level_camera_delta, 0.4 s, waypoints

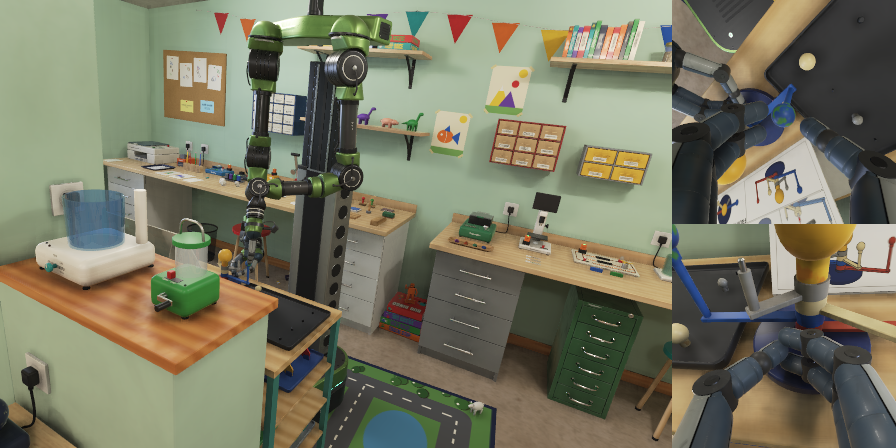R -306 649 1379, -31 36 -88, -94 0 33, 0, tips 0 -5 144, 12 4 146, -12 3 144. L -245 542 1299, -9 99 11, 22 13 -97, 27, tips 0 22 146, 12 -21 147, -12 -22 147. Base. Camera 1443, 3 29 96, 99 -11 0

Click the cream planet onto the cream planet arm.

R499506504502500499501t500501500i500500500m500502501 L538518491495489500499t500500500i500500500m500500500 B500500500
